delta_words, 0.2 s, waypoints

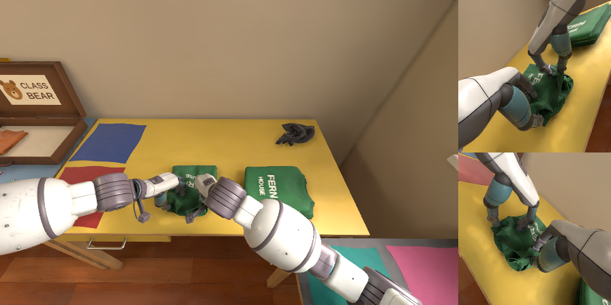R -82 647 346, -2 100 5, -42 -6 91, 0, tips 21 52 152, 32 70 155, 6 71 153. L -206 646 350, 4 100 6, -56 7 -83, 47, tips 21 -24 153, 30 -92 155, 6 -92 155. Base. Head 0 48. Camera 1423, 0 74 67, 100 0 0

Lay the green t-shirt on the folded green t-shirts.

R right 1 down 1t504530486i497477490m501493497 L up 2 open 1t500500500i500500500m500500500 B500500500 E501500
